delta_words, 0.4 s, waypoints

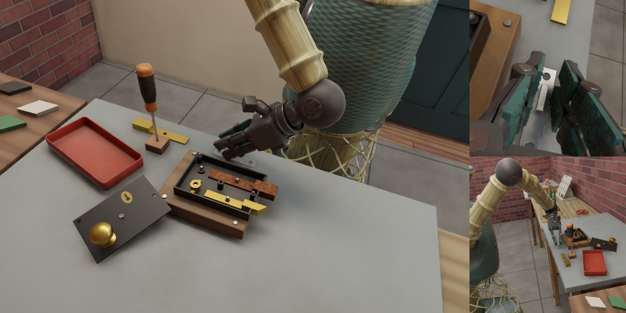R 27 505 547, -66 71 25, 36 1 93, 18. Camera 540, 6 70 71, 100 -8 0

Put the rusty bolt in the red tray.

R up 4 tipaway 0 close 1
